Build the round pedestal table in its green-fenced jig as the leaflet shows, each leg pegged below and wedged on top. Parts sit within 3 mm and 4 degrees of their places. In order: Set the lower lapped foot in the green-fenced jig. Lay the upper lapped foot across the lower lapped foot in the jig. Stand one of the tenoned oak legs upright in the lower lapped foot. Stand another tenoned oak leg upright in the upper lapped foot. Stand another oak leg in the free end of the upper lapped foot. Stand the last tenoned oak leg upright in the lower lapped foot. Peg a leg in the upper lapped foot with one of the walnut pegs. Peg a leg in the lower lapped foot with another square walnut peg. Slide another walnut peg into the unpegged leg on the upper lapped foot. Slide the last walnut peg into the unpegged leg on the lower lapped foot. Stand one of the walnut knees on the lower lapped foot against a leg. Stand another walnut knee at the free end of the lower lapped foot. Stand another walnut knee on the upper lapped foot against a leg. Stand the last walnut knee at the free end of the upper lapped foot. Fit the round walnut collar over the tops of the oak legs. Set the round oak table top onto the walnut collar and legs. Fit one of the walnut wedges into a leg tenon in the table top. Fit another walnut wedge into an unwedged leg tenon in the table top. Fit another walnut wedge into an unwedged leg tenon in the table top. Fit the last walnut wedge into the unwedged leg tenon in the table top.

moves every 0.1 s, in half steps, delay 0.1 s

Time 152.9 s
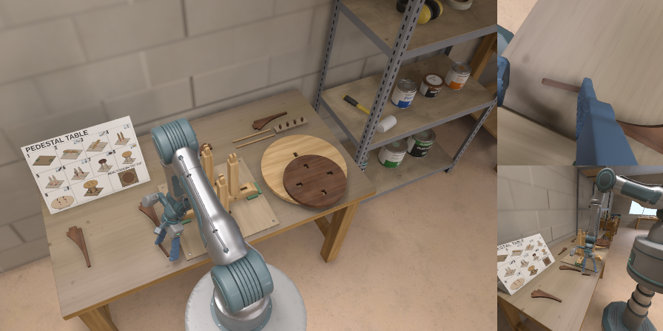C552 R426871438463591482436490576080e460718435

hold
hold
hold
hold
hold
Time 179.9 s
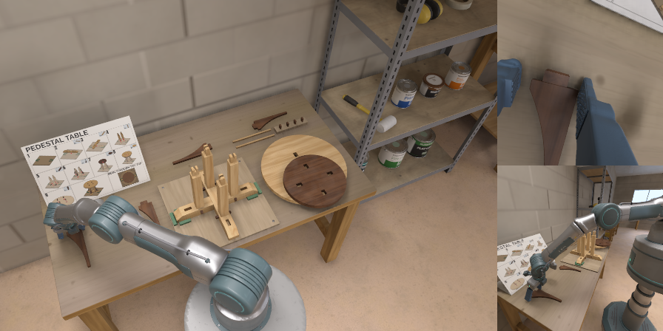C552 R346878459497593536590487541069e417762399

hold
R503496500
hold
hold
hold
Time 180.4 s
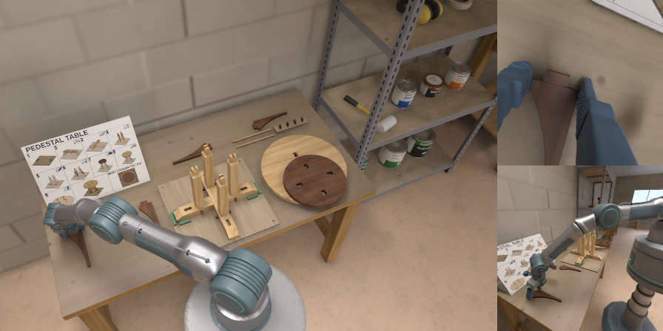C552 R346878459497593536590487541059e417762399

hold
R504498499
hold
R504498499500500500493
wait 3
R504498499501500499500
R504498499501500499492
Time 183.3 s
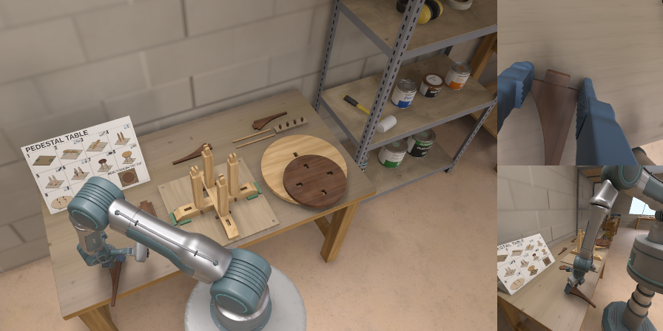C552 R394876425511593535599488503057e416725389

R501498499
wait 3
R503502500499498499500
R504504501
R504506501
R503506500
hold
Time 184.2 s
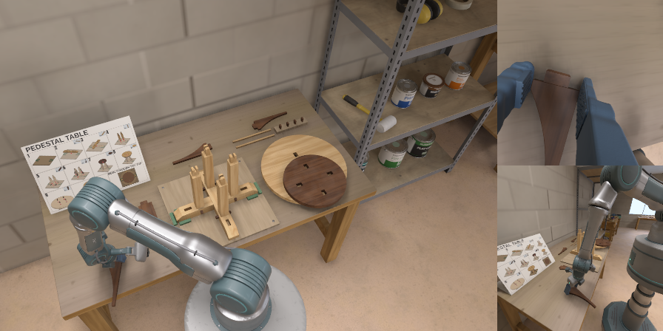C552 R394877425511593534599487503057e416727390

hold
hold
R504498499500500500511
hold
hold
hold
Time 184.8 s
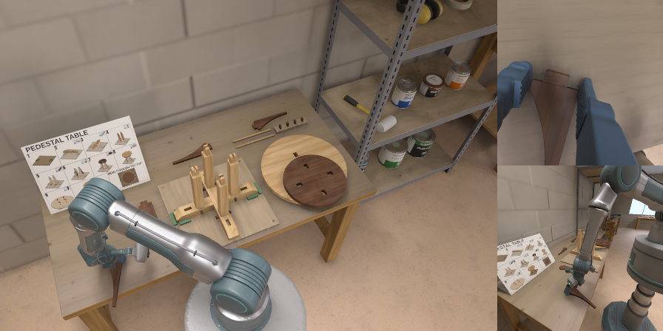C552 R394878425511593534599487503066e416728390

R503492500
R506472500
R507452493503498497500
R507444465511486486500
R506450431519472471500
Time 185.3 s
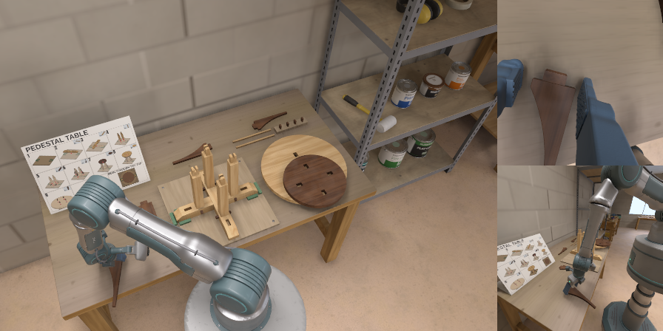C552 R394873425512593535599486504068e417723389

R504458409525464463500
R504466407528462460500
R506474408528462460500
R504480409528462460460
R500486414529464461460
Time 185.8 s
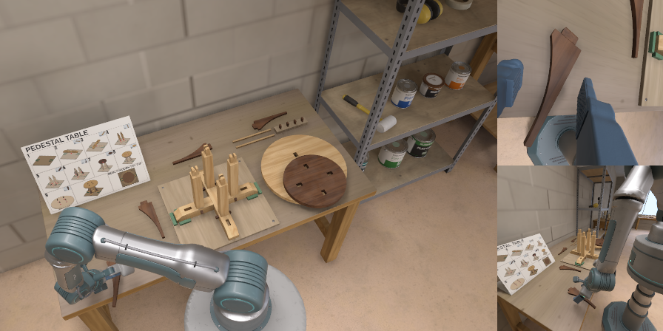C552 R395863404524577558585454526068e411723362

R499492418531464463460
R498500428531464463461
R496508438531464463500
R495516448533466463500
R494522455535468464500
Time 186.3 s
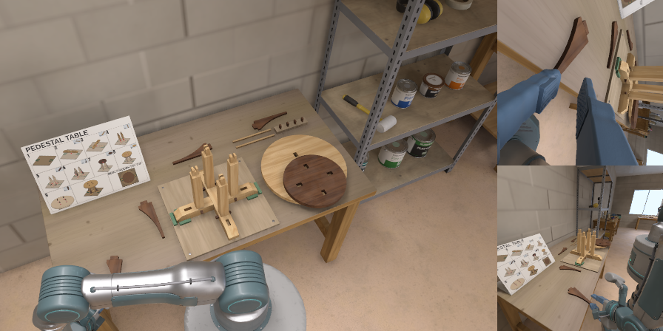C552 R393862384523550584553421532026e408739334

R495528465535468464500
R497532475535468464500
R500536483535468464500
R501536490532470467500
R501530496527476473500
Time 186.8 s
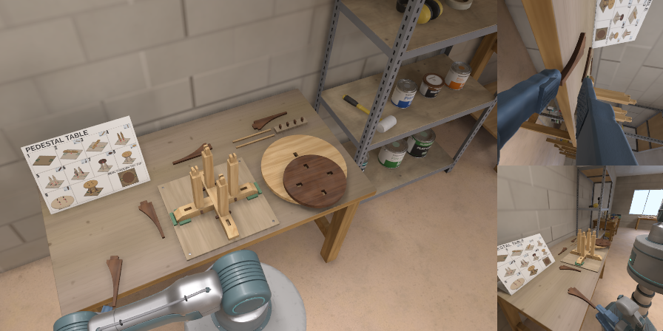C552 R392870375508515599516402514026e412769319

R503522500520482480500
R503512500511490489500
hold
hold
hold
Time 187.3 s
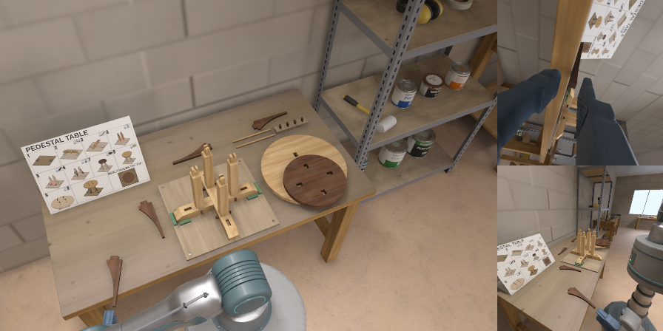C552 R392875375496499600499400499026e416783317

R500498523501498504500
R499498544503498506500
R501498557503498503500
R501498551
R501500540
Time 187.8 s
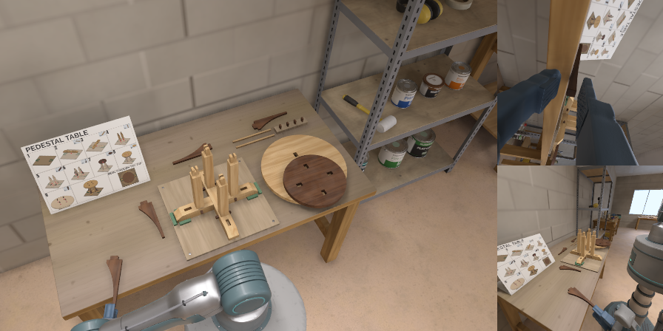C552 R391875382495498600501400498026e414784322

R500502525501500501500
R502500513
hold
hold
R503498500500500500481
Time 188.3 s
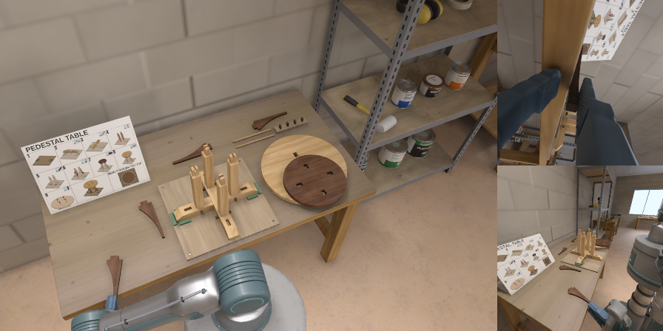C552 R391876388495497600501400497026e413785327

hold
hold
hold
hold
hold
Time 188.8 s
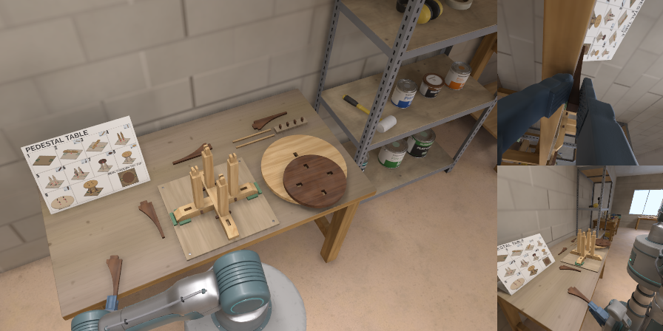C552 R391876388495497600501400498011e413785327

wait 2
R503472500
R506448506497498500500
R516432532486496497500
R532430562473492493500
R546432584462490491500
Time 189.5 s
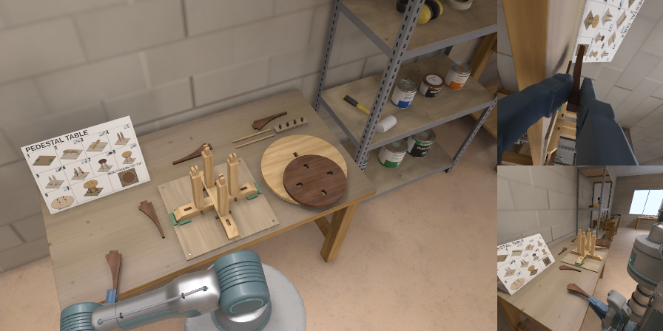C552 R393866393492505600500400505011e410773328

R556438594457490489500
R561444595456492488500
R563446595455492489500
R563446593455490489500
R566448592456490491500
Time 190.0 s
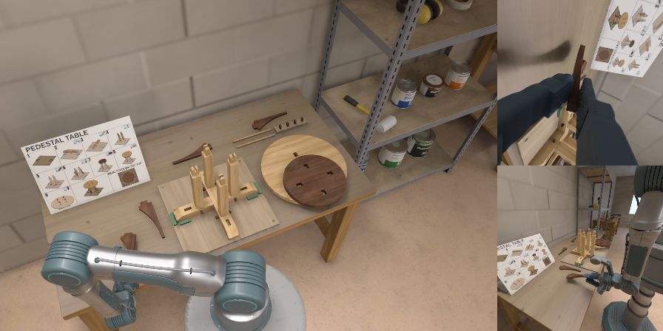C552 R407852417485545588488411543011e407732355

R565448591455490492500
R565448591455488492500
R565446588455488495500
R568446588455488495500
R566446587455486495500
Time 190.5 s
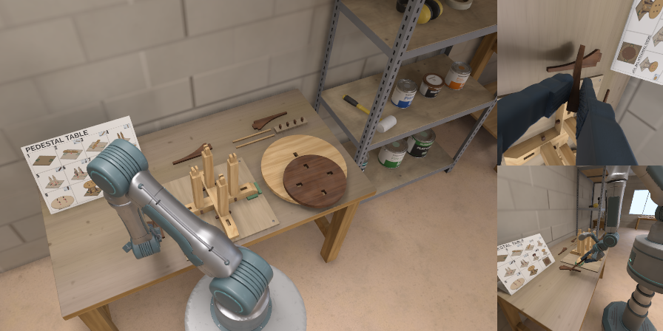C552 R424839440481578560477437574011e434697396

R566446590456486494500
R569448590457488489500
R570452588459488485500
R569462581460490481500
R569472575464494476500
